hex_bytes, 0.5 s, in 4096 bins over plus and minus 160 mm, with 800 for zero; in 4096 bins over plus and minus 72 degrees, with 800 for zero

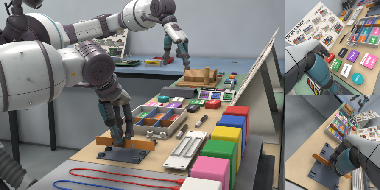R -66 360 1010, 15 99 -6, 34 0 94, 0, tips 22 48 153, 30 66 155, 5 68 155. L 133 252 1584, 0 100 1, -57 -1 82, 85, tips 21 14 152, 21 -129 153, 9 -54 93. Base. Camera 406, 0 23 97, 100 2 0

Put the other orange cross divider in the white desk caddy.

7C8A3570D8767EDAC6FEC80082B7F28007ED7F78077DE7FB800800800800800800485800800800800800800800800800800800800
